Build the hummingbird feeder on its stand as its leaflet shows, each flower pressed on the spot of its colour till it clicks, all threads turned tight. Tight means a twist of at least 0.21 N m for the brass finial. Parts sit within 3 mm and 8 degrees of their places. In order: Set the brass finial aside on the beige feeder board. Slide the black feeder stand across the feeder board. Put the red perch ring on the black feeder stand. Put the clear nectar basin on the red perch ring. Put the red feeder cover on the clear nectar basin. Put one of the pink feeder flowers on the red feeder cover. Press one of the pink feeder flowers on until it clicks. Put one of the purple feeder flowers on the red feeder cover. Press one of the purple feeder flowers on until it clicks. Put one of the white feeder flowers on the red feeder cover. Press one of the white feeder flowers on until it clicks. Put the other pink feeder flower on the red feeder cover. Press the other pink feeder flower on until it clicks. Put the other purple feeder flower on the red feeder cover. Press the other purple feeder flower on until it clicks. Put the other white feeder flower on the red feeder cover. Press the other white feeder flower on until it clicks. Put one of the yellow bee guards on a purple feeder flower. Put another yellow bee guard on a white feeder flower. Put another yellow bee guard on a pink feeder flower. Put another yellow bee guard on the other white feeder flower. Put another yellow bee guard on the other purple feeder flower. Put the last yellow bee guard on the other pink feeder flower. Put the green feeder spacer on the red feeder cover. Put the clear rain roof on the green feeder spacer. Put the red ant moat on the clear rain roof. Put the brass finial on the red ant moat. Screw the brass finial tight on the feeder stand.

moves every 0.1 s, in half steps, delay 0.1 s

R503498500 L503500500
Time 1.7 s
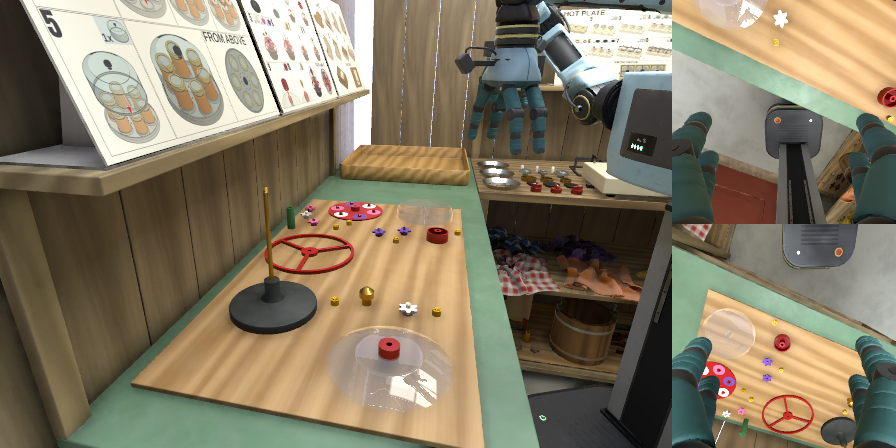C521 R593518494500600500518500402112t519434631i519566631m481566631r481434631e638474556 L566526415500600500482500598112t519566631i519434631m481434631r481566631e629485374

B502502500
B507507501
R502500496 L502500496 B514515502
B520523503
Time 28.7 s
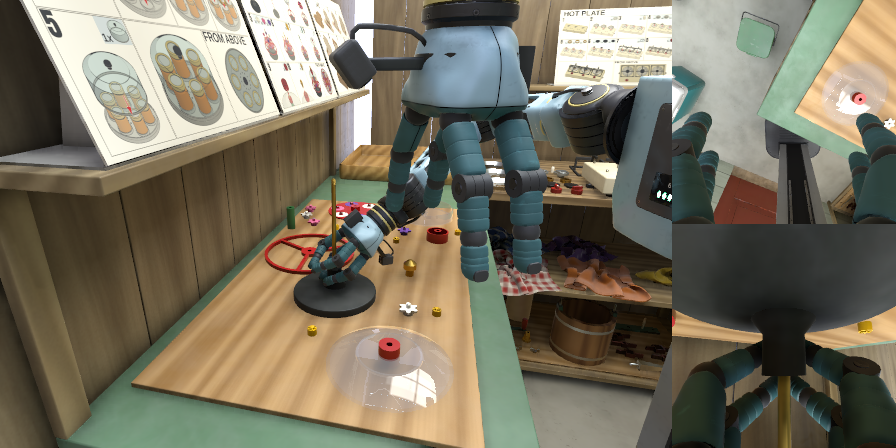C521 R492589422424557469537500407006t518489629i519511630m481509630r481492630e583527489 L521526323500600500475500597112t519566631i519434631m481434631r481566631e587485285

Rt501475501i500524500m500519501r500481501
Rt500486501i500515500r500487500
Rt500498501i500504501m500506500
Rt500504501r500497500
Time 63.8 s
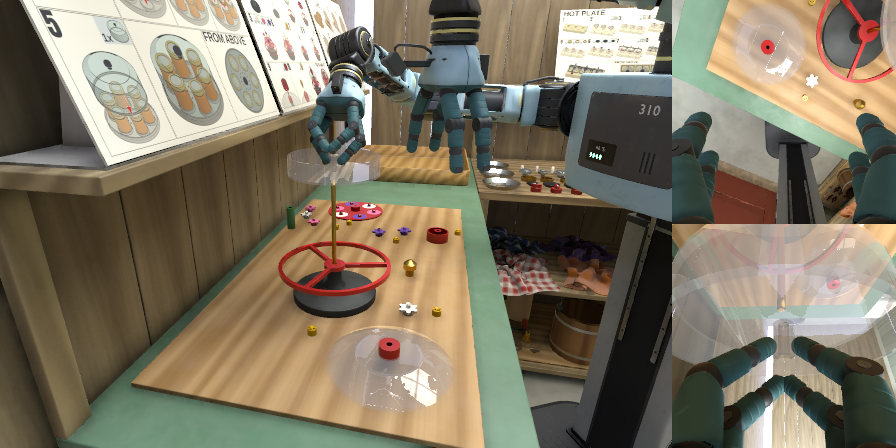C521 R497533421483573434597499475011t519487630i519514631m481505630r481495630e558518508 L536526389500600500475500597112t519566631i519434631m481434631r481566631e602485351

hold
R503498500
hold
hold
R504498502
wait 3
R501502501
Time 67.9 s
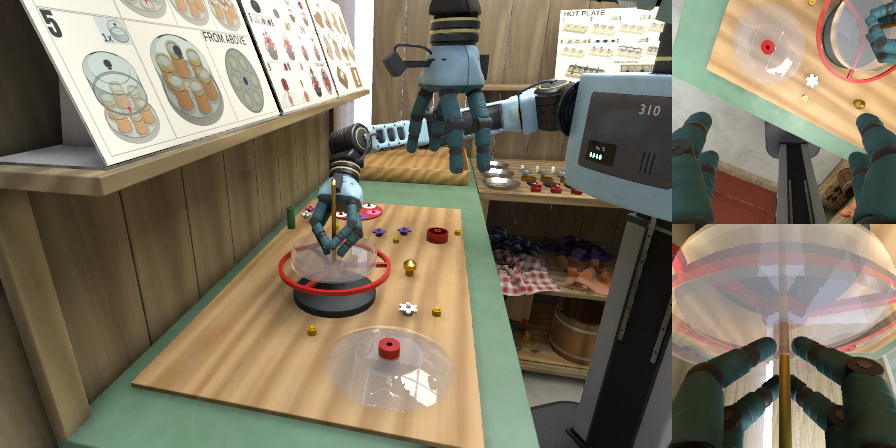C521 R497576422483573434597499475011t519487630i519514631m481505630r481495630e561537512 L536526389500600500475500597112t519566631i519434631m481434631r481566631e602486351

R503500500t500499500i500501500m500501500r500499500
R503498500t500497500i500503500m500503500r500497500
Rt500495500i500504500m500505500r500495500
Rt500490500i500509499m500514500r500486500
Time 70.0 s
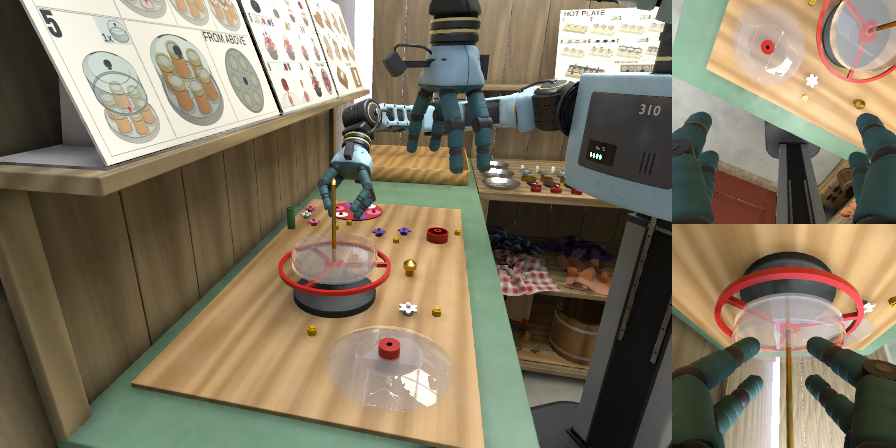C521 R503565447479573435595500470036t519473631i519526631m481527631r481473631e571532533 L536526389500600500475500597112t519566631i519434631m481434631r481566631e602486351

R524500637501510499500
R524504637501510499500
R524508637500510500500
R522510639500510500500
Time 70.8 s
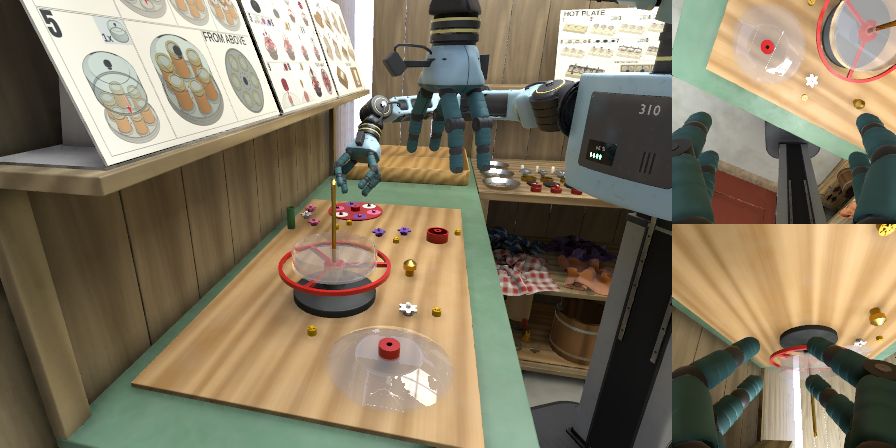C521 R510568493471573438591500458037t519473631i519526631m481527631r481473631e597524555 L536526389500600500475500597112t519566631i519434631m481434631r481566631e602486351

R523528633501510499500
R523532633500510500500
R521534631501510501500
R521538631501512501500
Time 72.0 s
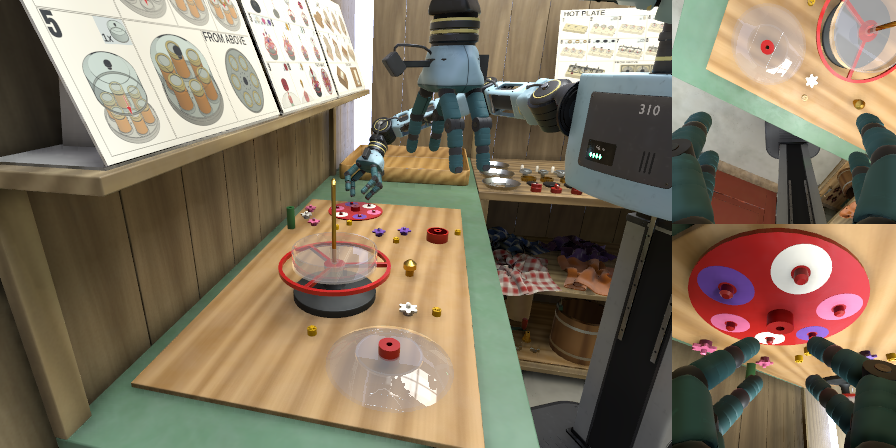C521 R515589548461573443582500443037t519473631i519526631m481527631r481473631e606521558 L536526389500600500475500597112t519566631i519434631m481434631r481566631e602486351

hold
hold
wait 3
R502496496
hold
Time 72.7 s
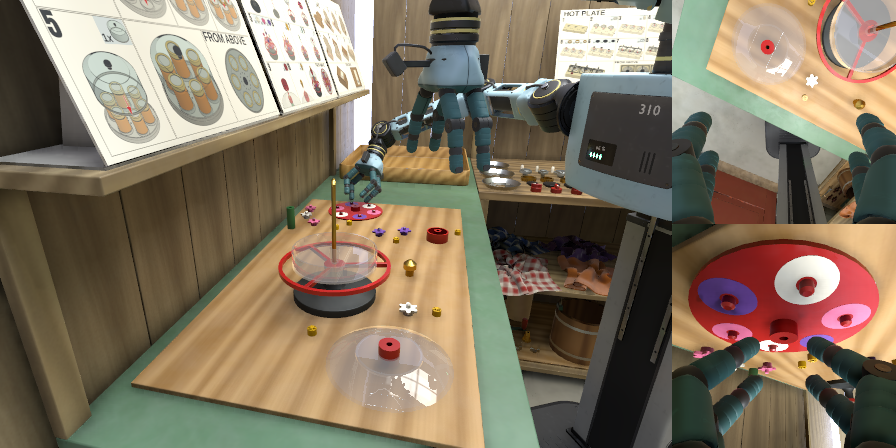C521 R515590548460573444582500442037t519473631i519526631m481527631r481473631e605522558 L536526389500600500475500597112t519566631i519434631m481434631r481566631e602486351

hold
hold
R495512488
R487524477500502500500
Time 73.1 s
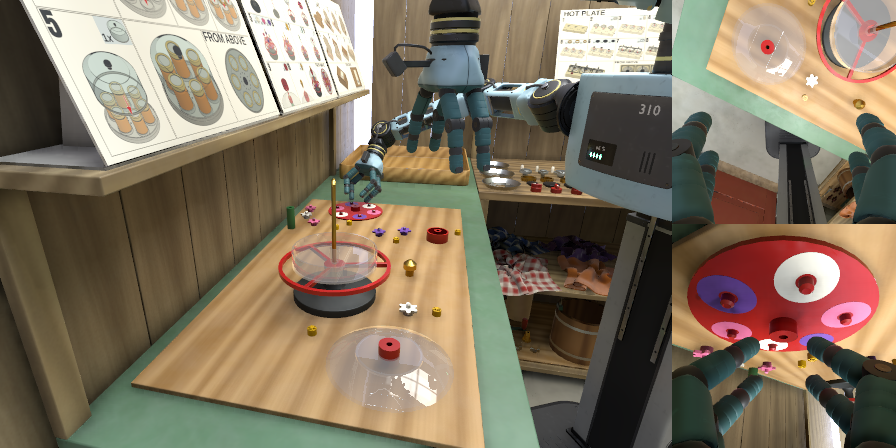C521 R515590548460573444582501442037t519473631i519526631m481527631r481473631e605522558 L536526389500600500475500597112t519566631i519434631m481434631r481566631e602486351

R484530474
R487524479
R494514487
hold
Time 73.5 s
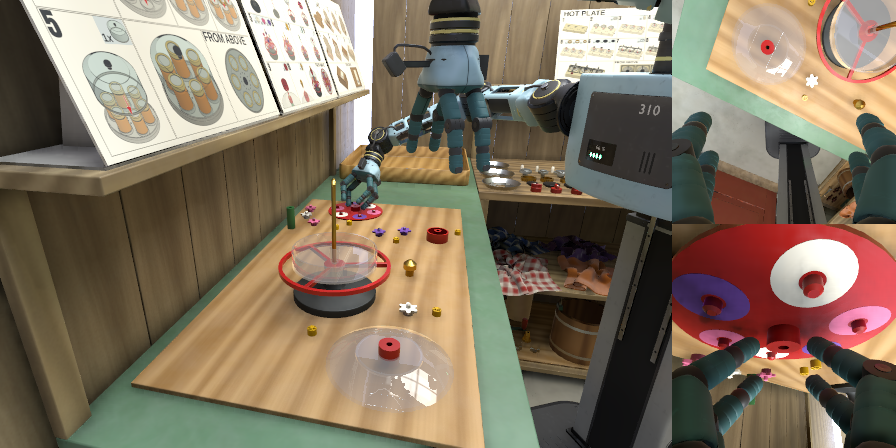C521 R512595544460573444581500442037t519473631i519526631m481527631r481473631e603524557 L536526389500600500475500597112t519566631i519434631m481434631r481566631e602486351

hold
hold
Rt500504500i500496500m500495500r500505500
hold
Rm500495500r500505500
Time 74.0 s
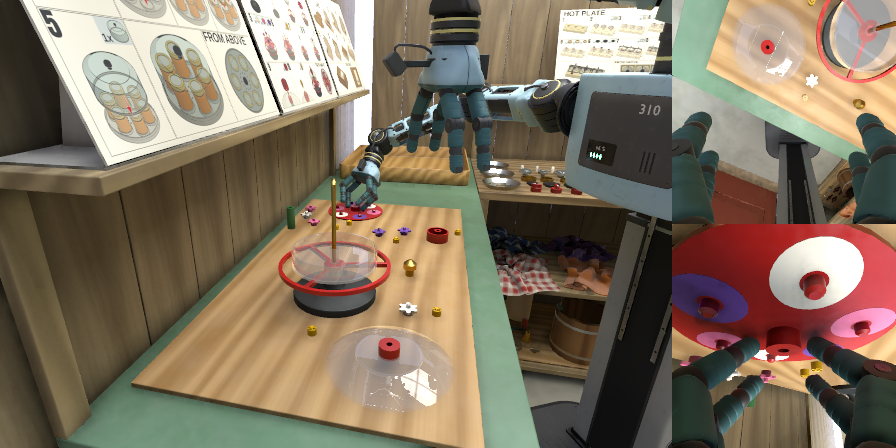C521 R512595544460573444581500442035t519474631i519526631m481526631r481474631e602525557 L536526389500600500475500597112t519566631i519434631m481434631r481566631e602486351

Rt500504500i500496500m500495500r500505500
Rm500495500r500505500
Rt500504500i500496500m500495500r500505500
Rt500504500i500496500m500495500r500505500
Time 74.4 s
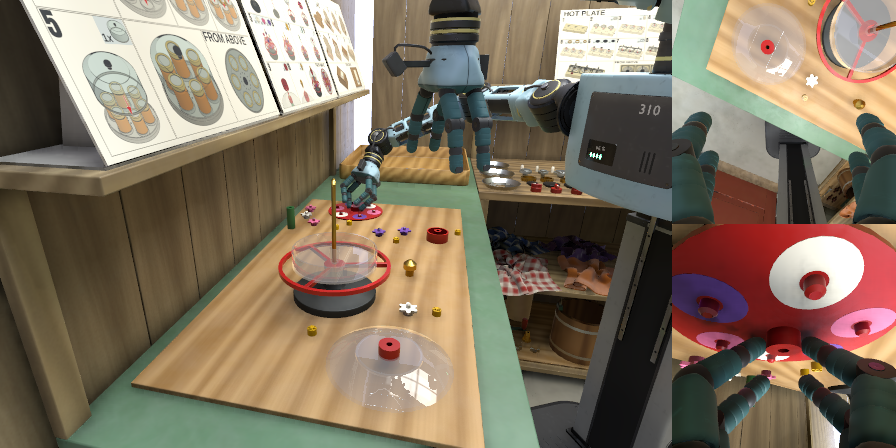C521 R512595544460573444581500442025t519479631i519521631m481520631r481480631e602525557 L536526389500600500475500597112t519566631i519434631m481434631r481566631e602486351

Rt500499500i500501500m500495500r500505500
Rm500495500r500505500
Ri500501500m500495500r500505500
Rm500495500r500505500
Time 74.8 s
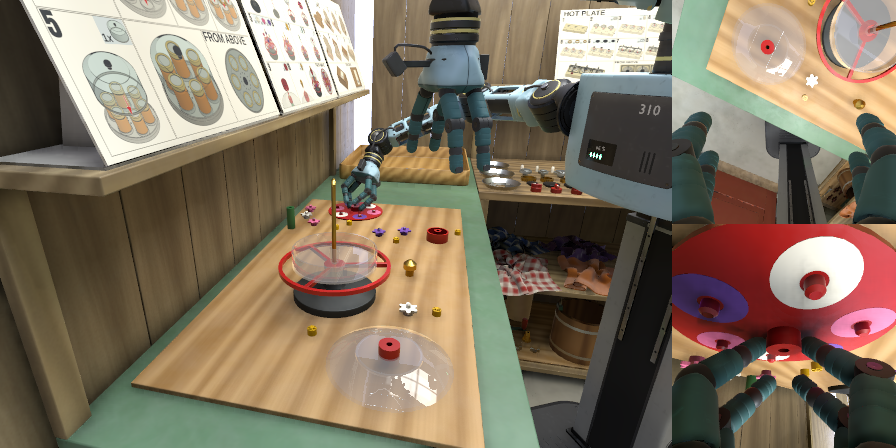C521 R512595544460573444581500442025t519479631i519521631m481514631r481486631e602525557 L536526389500600500475500597112t519566631i519434631m481434631r481566631e602486351

Rm500495500r500505500
Rm500495500r500505500
Rt500499500m500495500r500505500
Rt500501500i500499500m500499500r500501500
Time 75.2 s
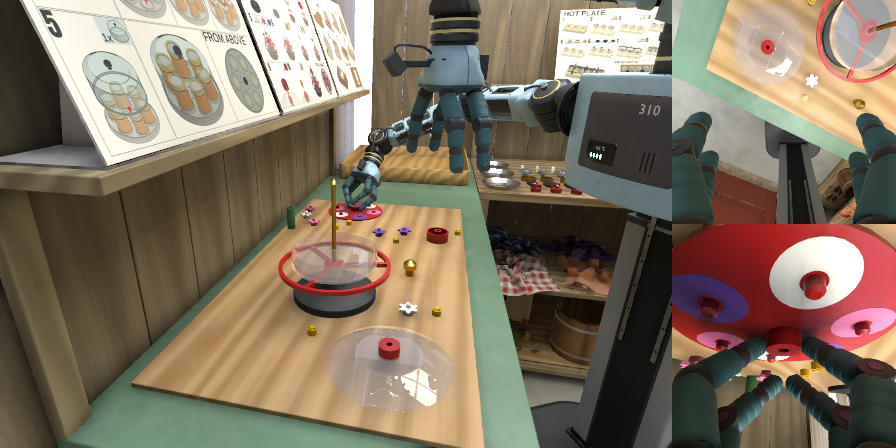C521 R512595544460573444581500442026t519479631i519521631m481508631r481492631e602525557 L536526389500600500475500597112t519566631i519434631m481434631r481566631e602486351

Rt500505499i500493498m500494497r500506497
Rt500508498i500487496m500489494r500511494
Rt500508498i500487496m500488494r500512494
hold
R501494499t500508498
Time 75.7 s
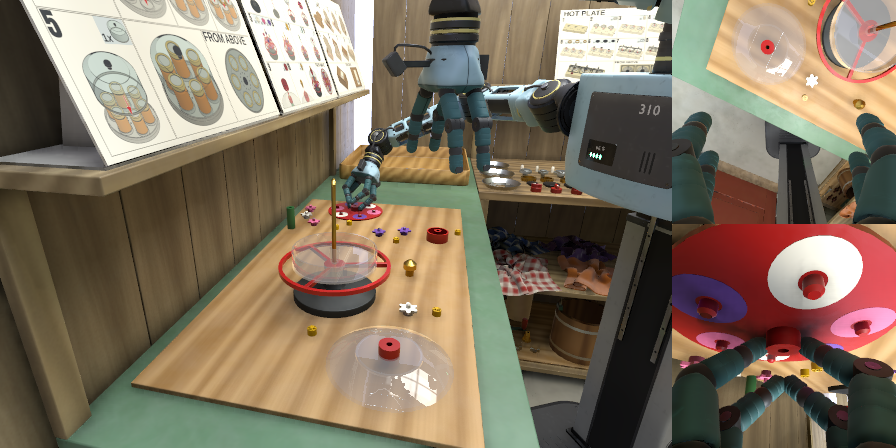C521 R512595544460573444581500442021t519481630i519518630m481506630r481494630e602525557 L536526389500600500475500597112t519566631i519434631m481434631r481566631e602486351

R501488499i500488496m500488494r500512494
R501480499
R504472499i500487496
R504466499t500508497
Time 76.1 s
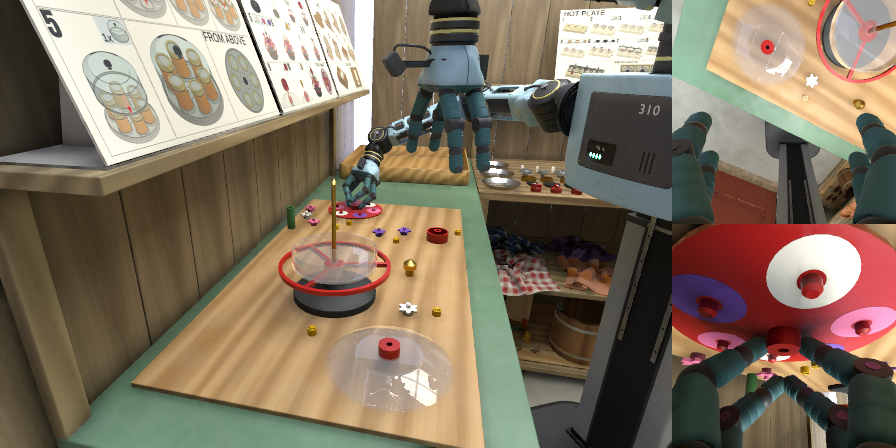C521 R512594544460573444581500442021t519481631i519518630m481506630r481494630e602524557 L536526389500600500475500597112t519566631i519434631m481434631r481566631e602486351

R504462499m500487494r500513494
R501470499
hold
hold
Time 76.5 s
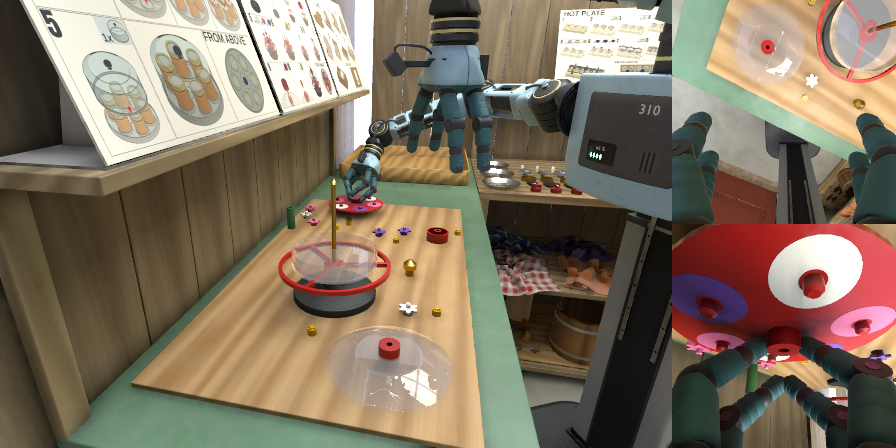C521 R512589544460573445581501442021t519481630i519519631m481506630r481494630e604522558 L536526389500600500475500597112t519566631i519434631m481434631r481566631e602486351

hold
hold
R502474490500504500500
R501450477500508500500
R500424455500512500500
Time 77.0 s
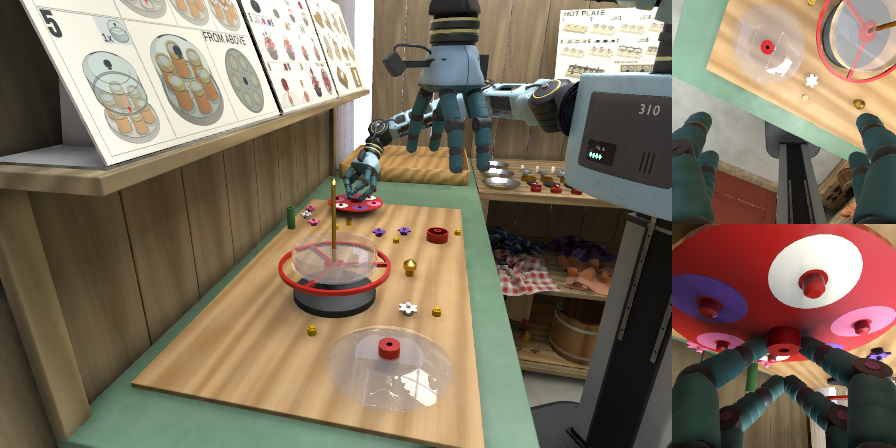C521 R511588544460573445581500441021t519481630i519519631m481506630r481494630e605522558 L536526389500600500475500597112t519566631i519434631m481434631r481566631e602486351

R495410432500516500500
R493406412500518500500
R491406400500518500500
R490412393499516501500
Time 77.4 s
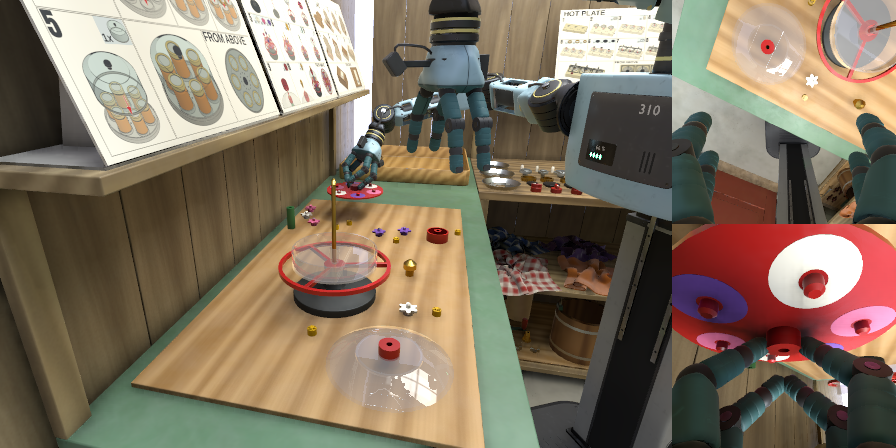C521 R510575534455573449576500435021t519481630i519519631m481506630r481494630e610517559 L536526389500600500475500597112t519566631i519434631m481434631r481566631e602486351

R490414390499516501500
R490418388499516501500
R490420385499516501500
R491424382499516501500
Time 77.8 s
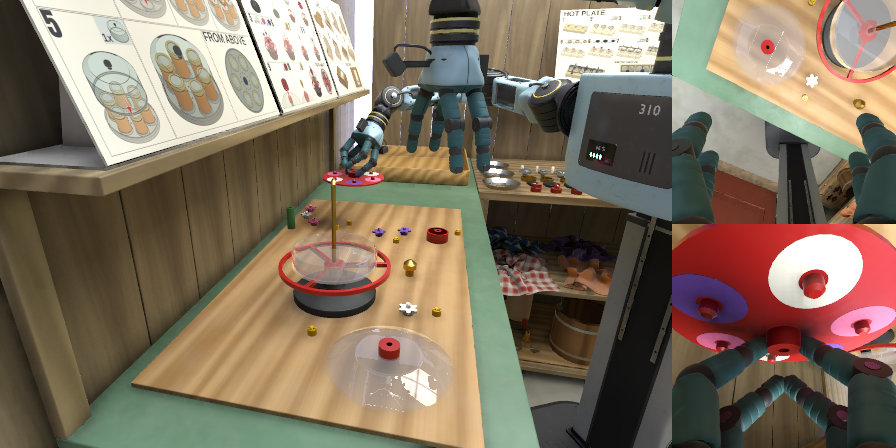C521 R509563519451573453570501428021t519481630i519519631m481506630r481494630e610515559 L536526389500600500475500597112t519566631i519434631m481434631r481566631e602486351

R489428380499518501500
R488430379499518501500
R489434378499520501500
R488438376499520501500e399554451
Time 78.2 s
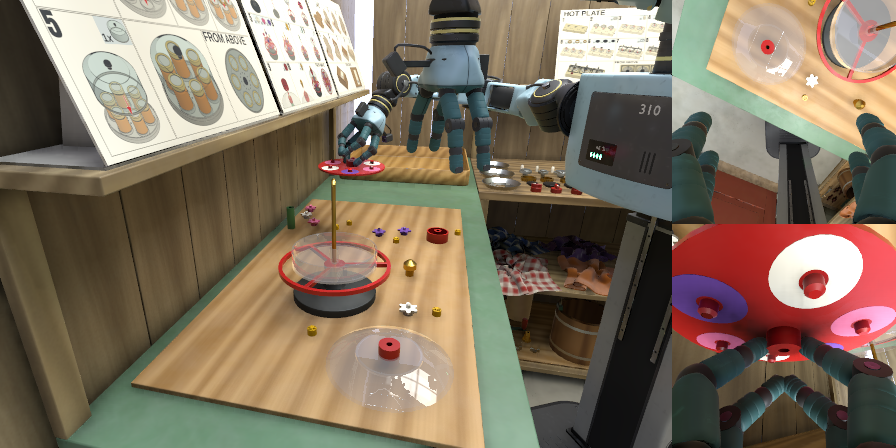C521 R506549497446573459562501421021t519481630i519519631m481506630r481494630e602520557 L536526389500600500475500597112t519566631i519434631m481434631r481566631e602486351

R490442375499520501500
R488446371499520501500
R490452369499518501500
R490458366500518500500
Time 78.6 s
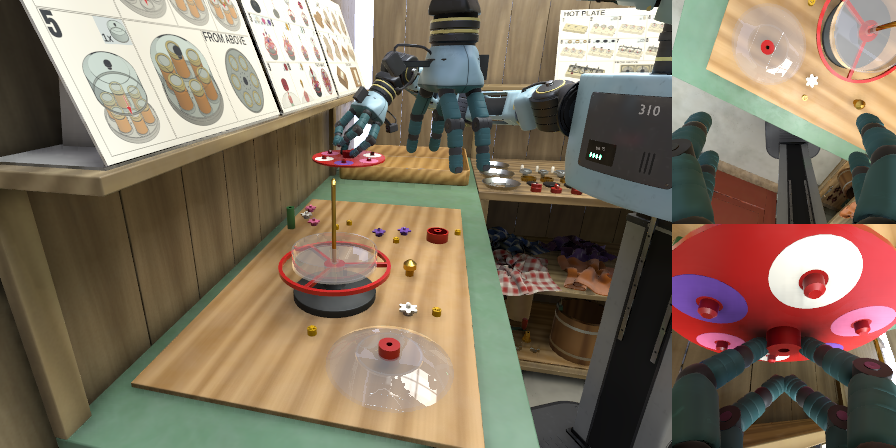C521 R503540477442573465552500415021t519481630i519519631m481506630r481494630e585528547 L536526389500600500475500597112t519566631i519434631m481434631r481566631e602486351

R490462366500518500500
R489468365500520500500
R489472365500520503500
R489478365500520503500
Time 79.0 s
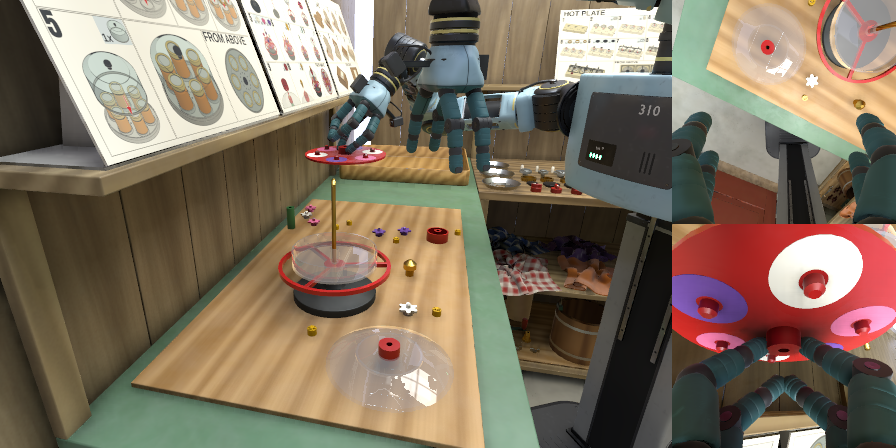C521 R501534455439574471543500410021t519481630i519519631m481506630r481494630e568530529 L536526389500600500475500597112t519566631i519434631m481434631r481566631e602486351

R487486366500520503500
R487498378499518501500i500486495
R484508396499516501500
R487518426499514501500
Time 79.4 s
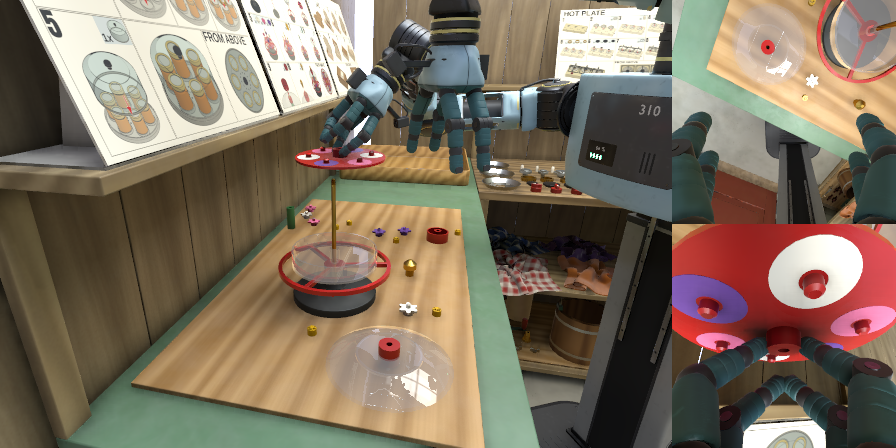C521 R498531433435573478532500405021t519481630i519519631m481506630r481494630e559527508 L536526389500600500475500597112t519566631i519434631m481434631r481566631e602486351

R488524454499510501500
R493520480
R496512493500502500500
hold
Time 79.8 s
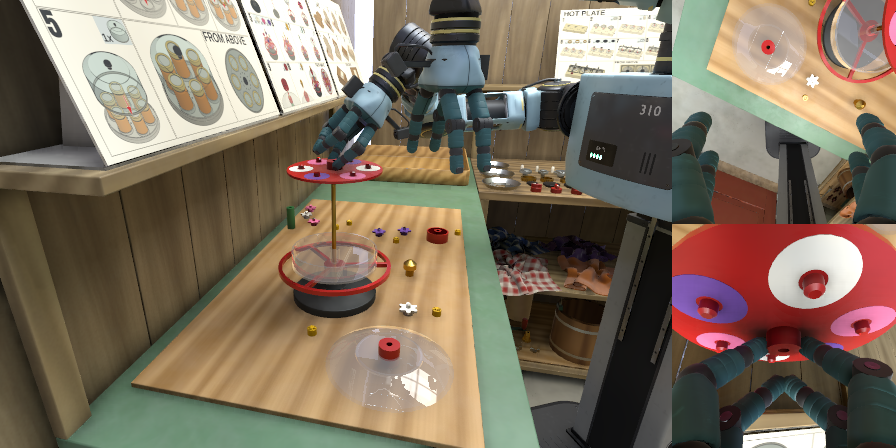C521 R495534423434573483525500403021t519481630i519519631m481506630r481494630e557527497 L536526389500600500475500597112t519566631i519434631m481434631r481566631e602486351

hold
hold
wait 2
R503498503
R503500503
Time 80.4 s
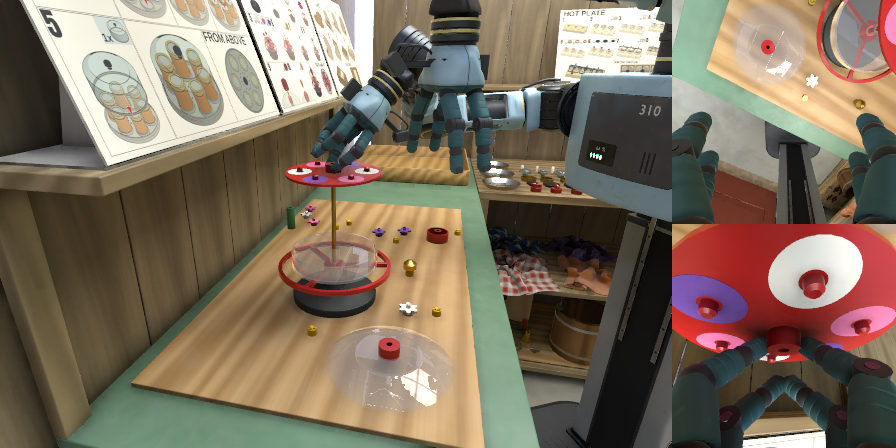C521 R495535423434573483525500403021t519481630i519519631m481506630r481494630e557527497 L536526389500600500475500597112t519566631i519434631m481434631r481566631e602486351

hold
hold
hold
R503504503
R503512503
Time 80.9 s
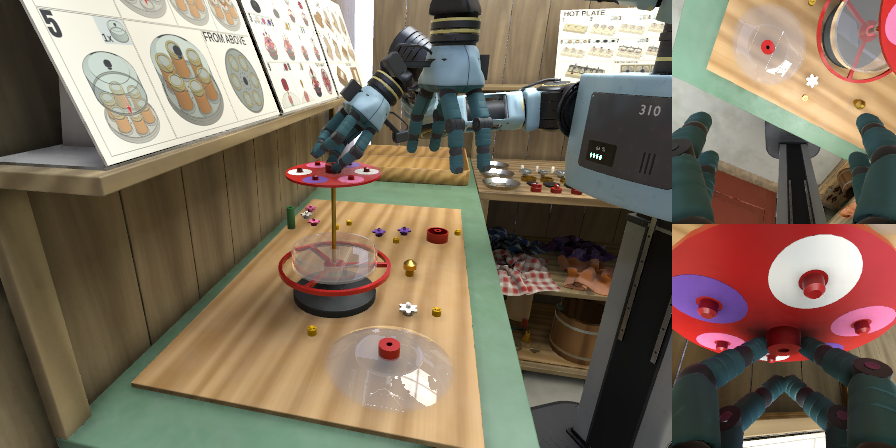C521 R495535423434573483525500403021t519481630i519519631m481506630r481494630e557527497 L536526389500600500475500597112t519566631i519434631m481434631r481566631e602486351

R503518503
R501520501499500501500
R503514500
hold
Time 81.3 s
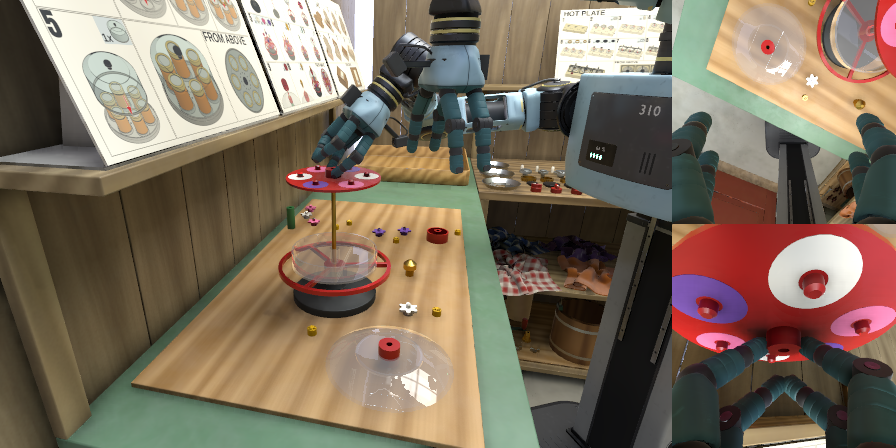C521 R495537424434573483525500403021t519481630i519519631m481506630r481494630e557528498 L536526389500600500475500597112t519566631i519434631m481434631r481566631e602486351

hold
hold
R503506500
R501516501499500499500
R501524501
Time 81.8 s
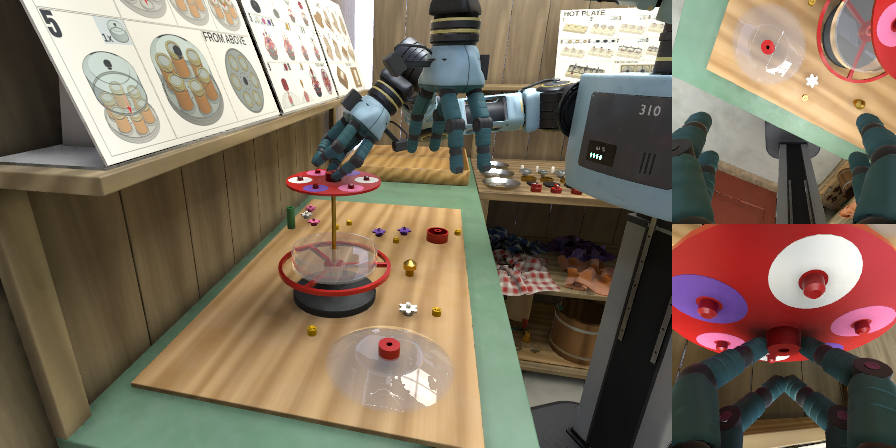C521 R495539423434573482525499403021t519481630i519519631m481506630r481494630e557529499 L536526389500600500475500597112t519566631i519434631m481434631r481566631e602486351

R503526500
R503532500e501508504
R503532500
R504538502
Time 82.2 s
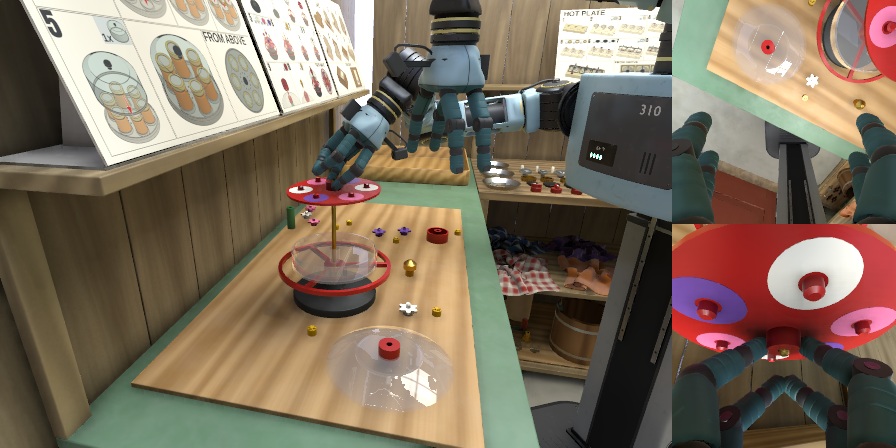C521 R495544423434573482525499403021t519481630i519518631m481506630r481494630e558531500 L536526389500600500475500597112t519566631i519434631m481434631r481566631e602486351

R503544500
R501550501
R501552501
R503554500
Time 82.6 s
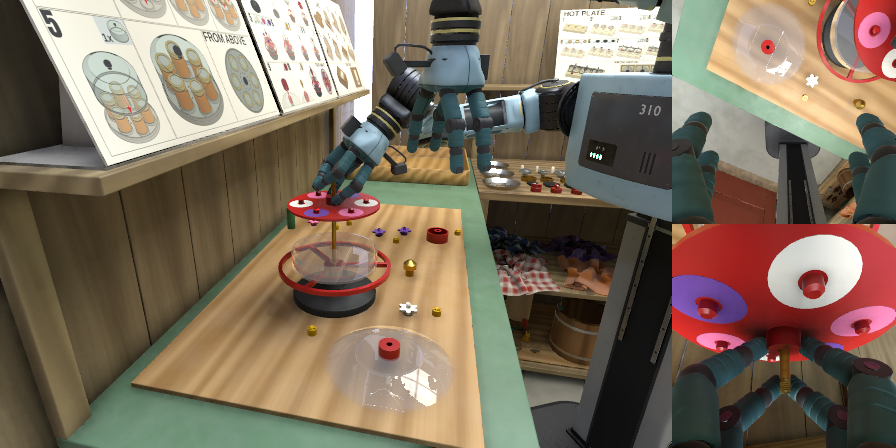C521 R495551423434573482525499403021t519481630i519518631m481506630r481494630e558534501 L536526389500600500475500597112t519566631i519434631m481434631r481566631e602486351

R503554500
R503554500
R504552502
R504550502
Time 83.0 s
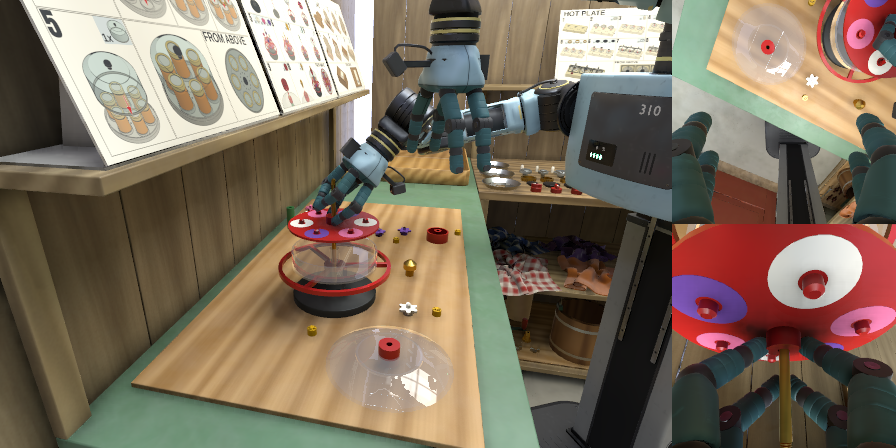C521 R495560423434573482525499403021t519481630i519518631m481506630r481494630e559538502 L536526389500600500475500597112t519566631i519434631m481434631r481566631e602486351

R504546502
R503538500
R501528501
hold
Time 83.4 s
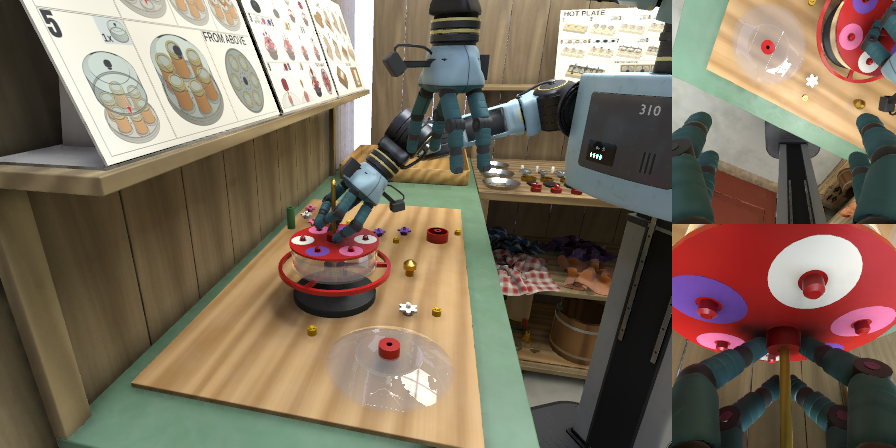C521 R495568423434573482525499403021t519481630i519518631m481506630r481494630e561542503 L536526389500600500475500597112t519566631i519434631m481434631r481566631e602486351

R503506500t500506498i500489496m500490495r500510495
Rt500502500i500496499m500497499r500503499
Rt500499500i500501500m500501500r500499500
Rt500497500i500503500m500503500r500497500
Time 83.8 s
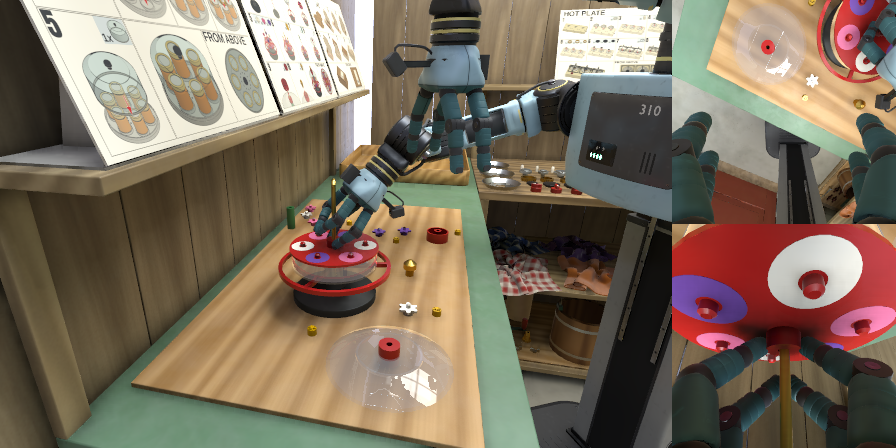C521 R495570423434573482525499403021t519481630i519519631m481506630r481494630e561543503 L536526389500600500475500597112t519566631i519434631m481434631r481566631e602486351

Rt500495500i500505500m500505500r500495500
Rt500489500i500511500m500518500r500482500
Rt500493500i500507500m500517500r500483500
Rt500499500i500502500m500514500r500486500
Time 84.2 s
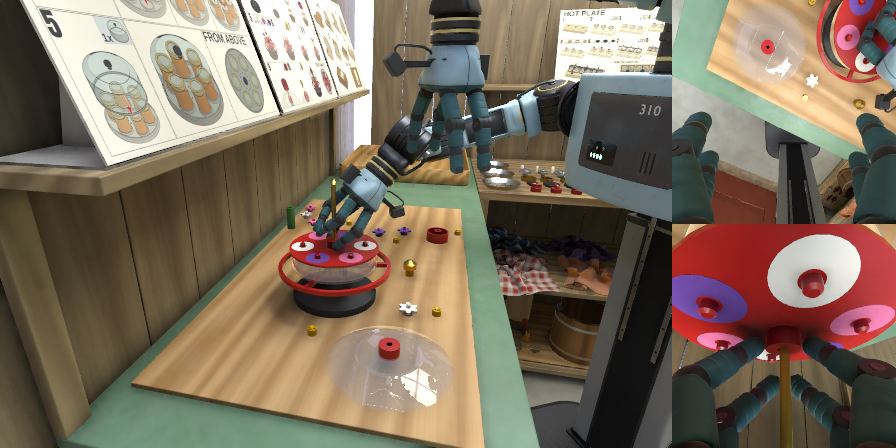C521 R495570424434573482525499403033t519475631i519524631m481513631r481487631e561543503 L536526389500600500475500597112t519566631i519434631m481434631r481566631e602486351

hold
hold
hold
R514484504
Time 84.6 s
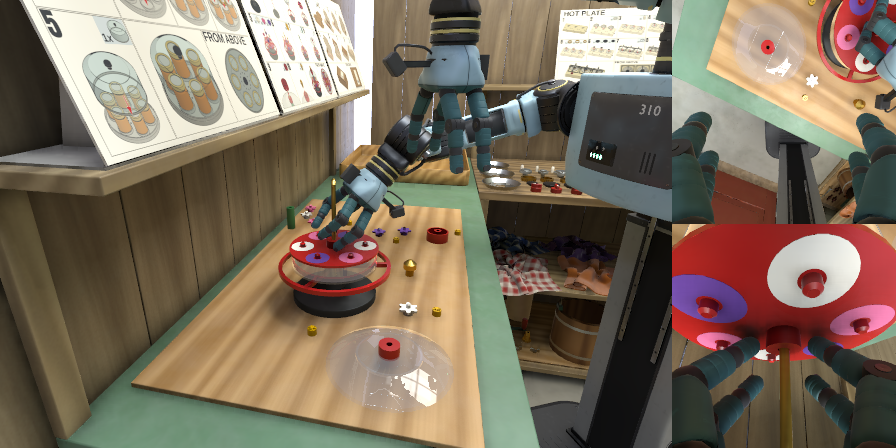C521 R495570423434573482525499403037t519473631i519527631m481526631r481474631e561543503 L536526389500600500475500597112t519566631i519434631m481434631r481566631e602486351

R528472507
R545468514
R557472516t500498500i500501500m500502500r500498500
R561478517
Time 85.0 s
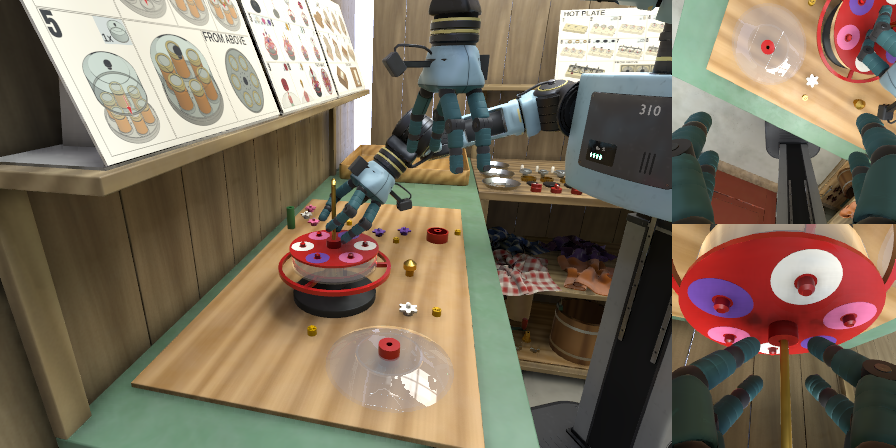C521 R500567425434573482525499403037t519474631i519527631m481527631r481473631e561542505 L536526389500600500475500597112t519566631i519434631m481434631r481566631e602486351

R560480522m500501500r500499500e506492530
R550478541501498499500i500501500
R541478563501496499500
R523484595
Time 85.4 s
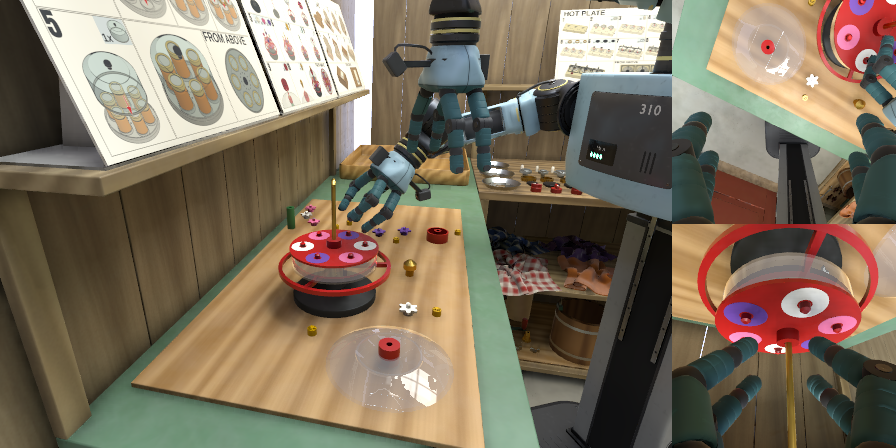C521 R509563429434573481526499403039t519472631i519528631m481528631r481472631e562541511 L536526389500600500475500597112t519566631i519434631m481434631r481566631e602485351

R507490618501496499500
R492498631501496499500
R482502635501494499500
R477506636
